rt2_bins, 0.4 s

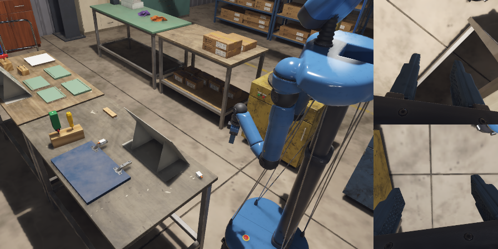R 184 -581 38, 0 0 -100, 0 100 0, 94. L 341 65 114, 9 -5 -99, -30 95 -8, 44. Base. Camera -175 1327 1166, 45 -67 -59, -81 -58 4

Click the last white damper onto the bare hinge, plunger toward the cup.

0 128 128 128 128 128 128 0 128 128 128 128 128 128 137 120 147 121
